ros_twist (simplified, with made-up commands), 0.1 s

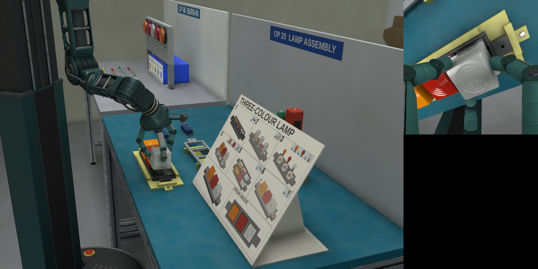R 368 -45 82, 7 12 -99, -43 -89 -14, 58, tips 0 -38 152, 31 18 152, -33 19 152. Base. Camera 839 -1210 608, -26 90 -35, 96 28 1

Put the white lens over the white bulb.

twist: {linear: {x: 0.002, y: 0.000, z: -0.050}, angular: {x: 0.01, y: 0.04, z: 0.00}}
gripper: {position: 0.043}
thumb: {thumb_x: 0.000, thumb_y: 0.000, thumb_z: 0.000}
index: {index_x: 0.000, index_y: 0.000, index_z: 0.000}
middle: {middle_x: 0.000, middle_y: 0.000, middle_z: 0.000}
cmd_vel: {linear: {x: 0.000, y: 0.000}, angular: {z: 0.00}}
